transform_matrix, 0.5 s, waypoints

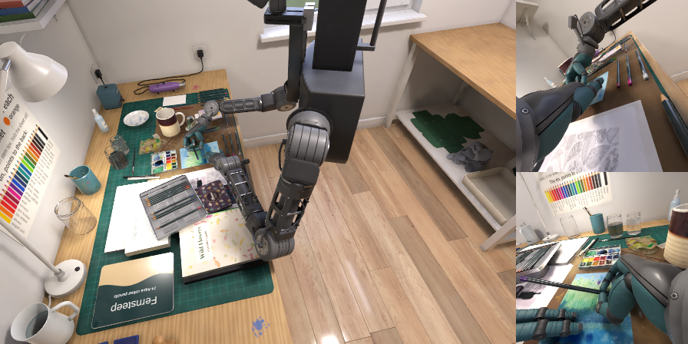R 563 -57 760, -24 67 -70, 94 33 -1, 0, tips 16 36 106, 20 52 108, 6 45 63, -10 43 56. L 423 -3 727, 18 -17 -97, -71 66 -25, 21, tips 55 -104 75, 24 -133 108, 5 -146 109, -16 -135 107. Base. Camera 23 804 1678, 18 -64 -75, -98 -22 -5
right matrix: -0.226 0.945 -0.237 0.563 0.667 0.327 0.669 -0.057 0.710 -0.006 -0.704 0.760; gripper: 0.000; thumb: 0.016 0.036 0.106; index: 0.020 0.052 0.108; middle: 0.006 0.045 0.063; ring: -0.010 0.043 0.056
left matrix: -0.683 -0.707 0.184 0.423 -0.730 0.661 -0.175 -0.003 0.002 -0.254 -0.967 0.727; gripper: 0.021; thumb: 0.055 -0.104 0.075; index: 0.024 -0.133 0.108; middle: 0.005 -0.146 0.109; ring: -0.016 -0.135 0.107
base: 0.000 0.000 0.000

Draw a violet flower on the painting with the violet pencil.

right matrix: -0.225 0.945 -0.238 0.563 0.666 0.328 0.671 -0.051 0.711 -0.007 -0.703 0.758; thumb: 0.020 0.054 0.095; index: 0.022 0.036 0.096
left matrix: -0.682 -0.717 0.145 0.420 -0.731 0.668 -0.140 0.000 0.003 -0.201 -0.980 0.716; gripper: 0.006; index: 0.024 -0.124 0.115; middle: 0.004 -0.144 0.111; ring: -0.015 -0.132 0.110
